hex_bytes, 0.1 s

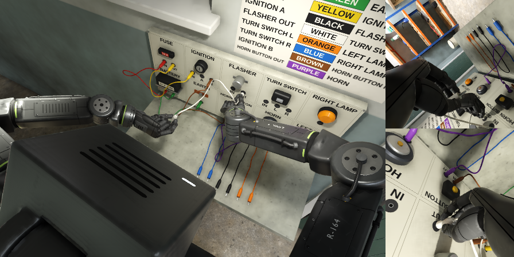R 153 646 534, 31 -1 95, -29 95 11, 0, tips 11 35 103, 22 49 105, 4 41 103, -9 36 47, -18 35 43. L -66 623 429, 80 24 55, -50 -24 83, 7, tips 13 -28 105, 21 -46 105, 6 -48 105, -9 -36 47, -18 -35 43. Base. Camera 868, -1 84 54, 100 1 0

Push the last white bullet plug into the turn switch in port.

800800800800800800FFF800800800800800800800800800800800800800800800800800800800800800FFF800800800800800800800800800800800800800800800800800800
